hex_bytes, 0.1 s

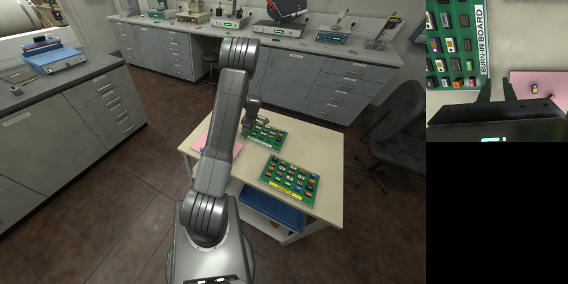R 204 669 655, 0 100 1, -47 1 -88, 25. Base. Camera 737, 0 75 66, 100 0 0

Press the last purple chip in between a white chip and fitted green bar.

76491E7FE804802797C69800800800
